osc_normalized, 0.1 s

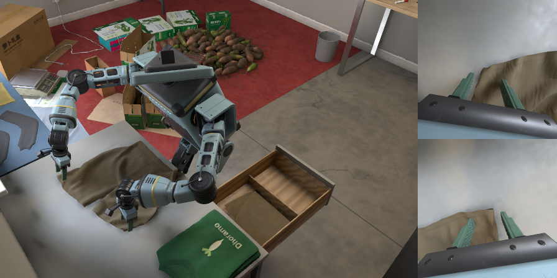R 622 -208 210, 21 1 -98, -2 -100 -1, 58. L 537 236 209, 13 -3 -99, -17 -99 1, 58. Base. Camera 913 1149 1558, -50 -54 -68, -75 66 2

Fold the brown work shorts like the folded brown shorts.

[0.001, 0.002, -0.032, 0.000, 0.000, 0.000, -0.06, -0.001, 0.000, -0.033, 0.000, 0.000, 0.000, -0.06, 0.000, 0.000, 0.000]
